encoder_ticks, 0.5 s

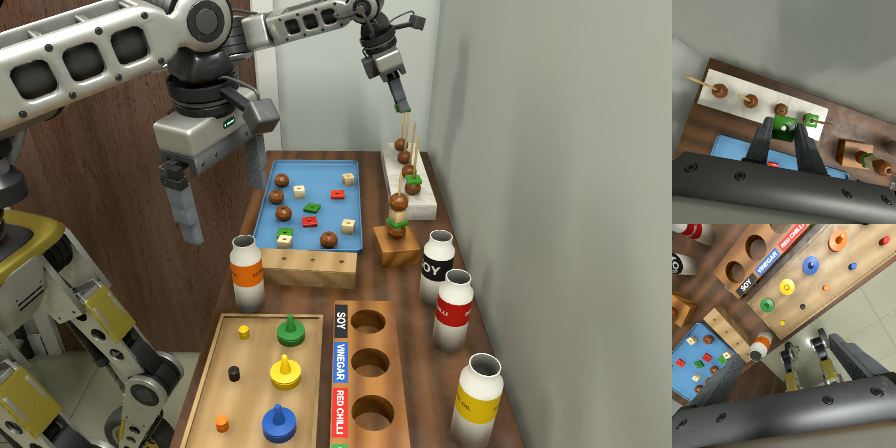R joints 111 25 -92 77 -70 96 -113, 496 -99 261, 1 9 -100, -24 -97 -9, 110. L joints 92 46 -71 51 -110 86 22, 621 458 209, 36 13 -92, 34 -94 0, 28. Torso joints 393. Base. Camera 743 -558 551, -21 82 -53, 97 25 0
3316,2335,998,2920,1252,3145,764,110,3099,2576,1237,2624,791,3023,2299,28,393,0,0,2048

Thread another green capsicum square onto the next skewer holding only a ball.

3316,2335,998,2920,1252,3145,764,110,3085,2493,1232,2458,783,2955,2225,24,393,0,0,2048
